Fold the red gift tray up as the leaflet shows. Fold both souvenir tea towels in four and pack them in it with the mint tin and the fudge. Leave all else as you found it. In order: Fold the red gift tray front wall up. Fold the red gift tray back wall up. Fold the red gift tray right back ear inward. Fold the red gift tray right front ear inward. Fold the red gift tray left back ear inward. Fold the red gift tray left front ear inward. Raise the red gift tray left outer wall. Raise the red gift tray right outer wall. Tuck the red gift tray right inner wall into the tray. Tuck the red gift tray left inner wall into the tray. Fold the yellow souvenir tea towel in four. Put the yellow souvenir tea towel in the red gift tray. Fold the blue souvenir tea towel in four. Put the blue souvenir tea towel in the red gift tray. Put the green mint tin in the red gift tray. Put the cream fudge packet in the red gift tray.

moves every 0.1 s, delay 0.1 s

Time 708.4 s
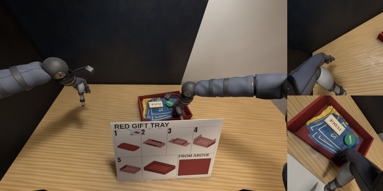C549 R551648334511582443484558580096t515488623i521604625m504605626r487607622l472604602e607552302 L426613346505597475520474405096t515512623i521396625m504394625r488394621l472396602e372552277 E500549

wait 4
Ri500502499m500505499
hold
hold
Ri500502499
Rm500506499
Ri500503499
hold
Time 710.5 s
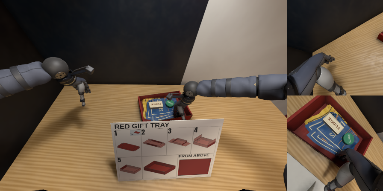C549 R553648334511582443484558580096t515488623i521605625m506607625r487607622l472604602e608552301 L426613346505597475520474405096t515512623i521396625m504394625r488394621l472396602e373552277 E500549

R506502500m497505500e500499500
R506503499m497504499e501499499
R505503499m497504499
R504503499
Rm497503499
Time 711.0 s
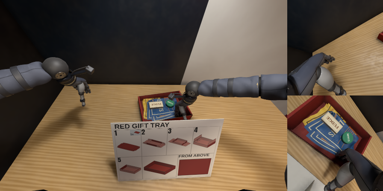C549 R555648334511582444483558580096t515488623i521605625m505608625r487607622l472604602e609551301 L426613346505597475520474405096t515512623i521396625m504394625r488394621l472396602e373552277 E500549

Rm497503500
hold
hold
Rm497503500
hold
Rm498502499
hold
hold
Rm498502500
hold
hold
Rm499502500
hold
hold
Rm499501501
R502502499
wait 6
Rm499501499
hold
hold
hold
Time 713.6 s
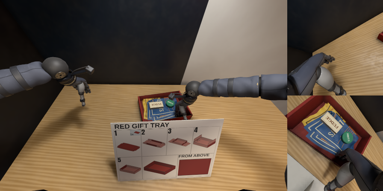C549 R556648334511582443484558580096t515488623i521605625m504607625r487607622l472604602e609551300 L426613346505597475520474405096t515512623i521396625m504394625r488394621l472396602e373552277 E500549

hold
hold
hold
hold
Rm499501501
hold
hold
hold
hold
hold
hold
Rm500501500
hold
hold
hold
hold
Rm499502499
hold
hold
hold
hold
hold
hold
Rm498501501
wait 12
R500503498499501496500m499501499
R499503498500501493500e494503505
R498503498501500491500
R497503498501500491500e490504508
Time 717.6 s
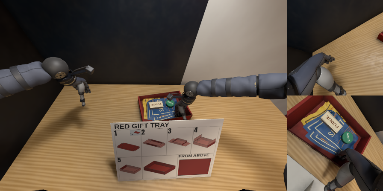C549 R555648334516582444488558581096t515488623i521605625m504606625r487607622l472604602e607552302 L426612346505597475520474405096t515512623i521396625m504394625r488394621l472396602e373552277 E500549

R497502498501500489500
R496502498502500486500i500502499m500501500
R495503498503500485500
R496503498503500485500i500503499e478504514
R499502498502500490500e488507506
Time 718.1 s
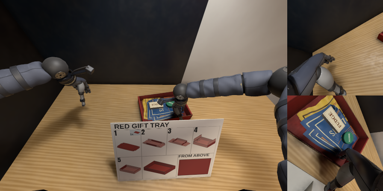C549 R553648334532579448498555583096t515488623i521603625m503607625r487607622l472604602e599552308 L426613346505597475520474405096t515512623i521396625m504394625r488394621l472396602e373552277 E500549

R503501499i500505498m501499500
R506501500
R506502500
R505502500i499504498
R505501500
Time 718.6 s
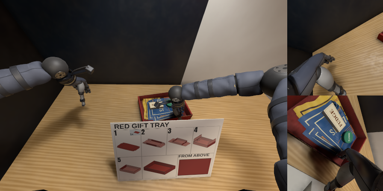C549 R554648334538578450503553585096t515488623i521604625m504606625r487607622l472604602e597553309 L426612346505597475520474405096t515512623i521396625m504394625r488394621l472396602e372552277 E500549

R506501500i499505498
R506501500499501500500
Ri500506498
hold
hold
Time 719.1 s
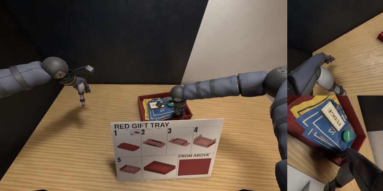C549 R556648334538578450503553585096t515488623i521606624m504606625r487607622l472604602e598553308 L426612346505597475520474405096t515512623i521396625m504394625r488394621l472396602e372552277 E500549

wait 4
Ri501503499
hold
hold
Ri501502499
hold
Ri500502499
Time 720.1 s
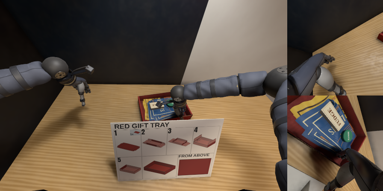C549 R556648334538578450503553585096t515488623i521607624m504606625r487607622l472604602e598553308 L426612346505597475520474405096t515512623i521396625m504394625r488394621l472396602e373552277 E500549

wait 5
Ri501501499
hold
hold
hold
Ri500498501
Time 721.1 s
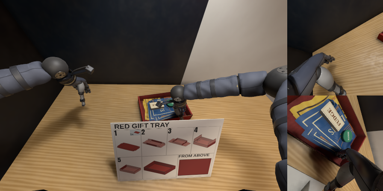C549 R556648334538578450503553585096t515488623i521606623m504606625r487607622l472604602e598553308 L426612346505597475520474405096t515512623i521396625m504394625r488394621l472396602e373552277 E500549

Ri500496502
Ri500494502
Ri500492502
Ri500493502
Ri500494501
Ri500502500
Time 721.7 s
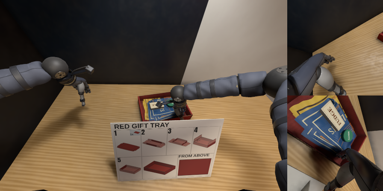C549 R556649334538577449503554584096t515488623i521598626m504606625r487607622l472604602e598553308 L426612346505597475520474405096t515512623i521396625m504394625r488394621l472396602e372552277 E500549

Ri500508498
hold
R500497500i500506498
R500491500i500505498
R500486500i500503499
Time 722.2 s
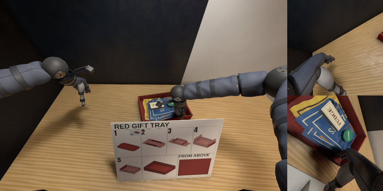C549 R556648334538577449503554584096t515488623i521605624m504606625r487607622l472604602e598553308 L426612346505597475520474405096t515512623i521396625m504394625r488394621l472396602e372552277 E500549

R500484499i500501500
R501479500500500501500
R503472502499500503500
R504466503499500505500
R505465503499500506500
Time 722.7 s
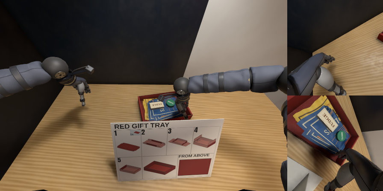C549 R557636334536578449502554584096t515488623i521606624m504606625r487607622l472604602e602547305 L426612346505597475520474405096t515512623i521396625m504394625r488394621l472396602e373552277 E500549

R511469504499501507500
R521477507501502510500
R528484509503502512500
R531486509503503512500
R531485508503503512500
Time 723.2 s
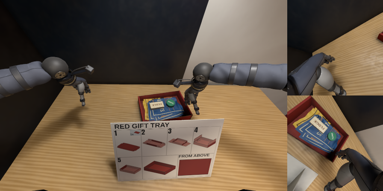C549 R566623338520584450494552585096t515488623i521606624m504606625r487607622l472604602e615543294 L426612346505597475520474405096t515512623i521396625m504394625r488394621l472396602e373552277 E500549

R530485509504503512500e525500468
R533488508504503509500e520501472
R538494506504504504500e518503473
R542498504504504501500e514504477
R544499503503504500500
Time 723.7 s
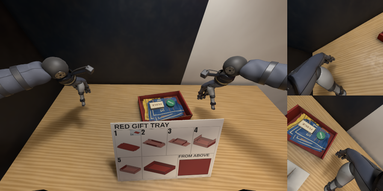C549 R584617342504590456492544589096t515488623i521606624m504606625r487607622l472604602e628545278 L426613346505597475520474405096t515512623i521396625m504394625r488394621l472396602e373552277 E500549

R544498503503504500500
R543498503504504500500
R543498503504504500500
R543499504504505499500
R543499504504505499500
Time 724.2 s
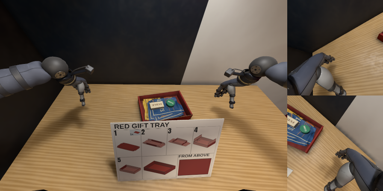C549 R610616344500593462500538593096t515488623i521606624m504606625r487607622l472604602e634548265 L426612346505597475520474405096t515512623i521396625m504394625r488394621l472396602e372552277 E500549

R543498504504504500500e504500488
R543498503504504500500
R543498503504504500500
R543499503504504500500
R543498504503504499500
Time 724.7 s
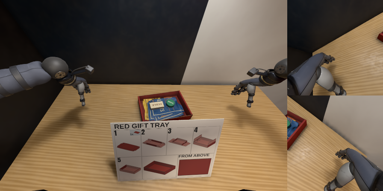C549 R633616346497595469507531595096t515488623i521606624m504606625r487607622l472604602e636549260 L426612346505597475520474405096t515512623i521396625m504394625r488394621l472396602e372552277 E500549

R543498504503505499500
R543498504504505499500
R533499502503503500500
R516499501502501500500
hold
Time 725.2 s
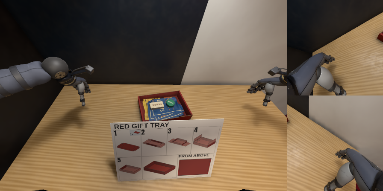C549 R651615348496597474514526596096t515488623i521606624m504606625r487607622l472604602e636550260 L426612346505597475520474405096t515512623i521396625m504394625r488394621l472396602e372552277 E500549

R499500500
hold
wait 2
R500500499
R500500499
hold
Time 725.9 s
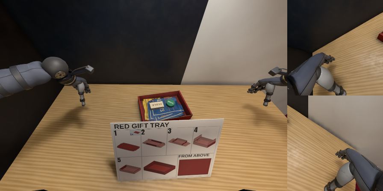C549 R651615348496597475514526596096t515488623i521606624m504606625r487607622l472604602e636550260 L426612346505597475520474405096t515512623i521396625m504394625r488394621l472396602e372552277 E500549

hold
hold
hold
hold
hold
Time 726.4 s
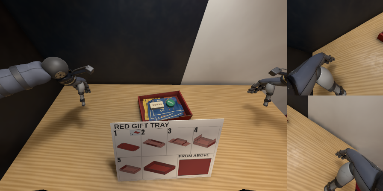C549 R651615348496597475514526596096t515488623i521606624m504606625r487607622l472604602e636550260 L426612346505597475520474405096t515512623i521396625m504394625r488394621l472396602e372552277 E500549

hold
hold
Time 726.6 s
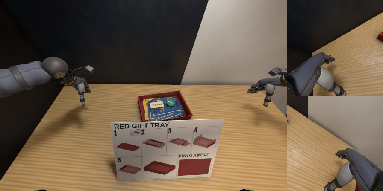C549 R651615348496597475514526596096t515488623i521606624m504606625r487607622l472604602e636550260 L426612346505597475520474405096t515512623i521396625m504394625r488394621l472396602e372552277 E500549

hold
hold
hold
hold
R500500500
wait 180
done
